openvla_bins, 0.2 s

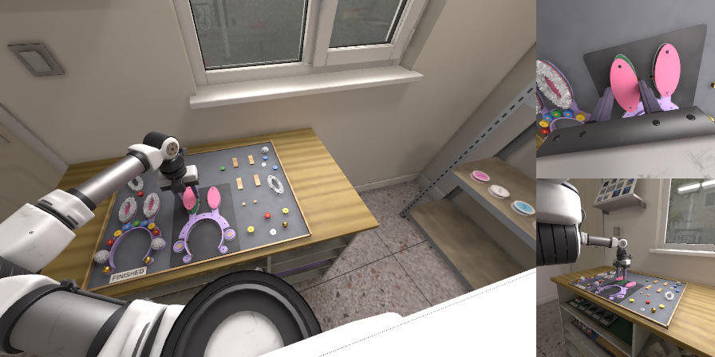R -277 62 665, 0 66 75, 97 -19 17, 44. Base. Camera 598, 0 -66 -75

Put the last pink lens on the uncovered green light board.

127 134 134 128 128 128 80 128 128 128
